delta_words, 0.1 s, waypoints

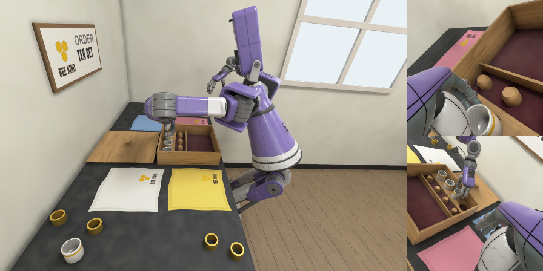R 129 366 1291, 0 100 0, -86 0 -51, 96, tips 15 -12 123, 21 106 124, 4 106 125, -13 107 122. L -155 581 1006, 0 100 0, -34 0 -94, 43, tips 15 -16 124, 24 -73 125, 7 -74 125, -10 -42 57. Base. Camera 648, 5 49 87, 100 -10 0

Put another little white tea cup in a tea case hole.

R right 0 tipleft 1t500500500i500500500m500500500r500500500 L down 4 tipaway 0 close 14t501482497i499509498m500510497r500500500 B500500500
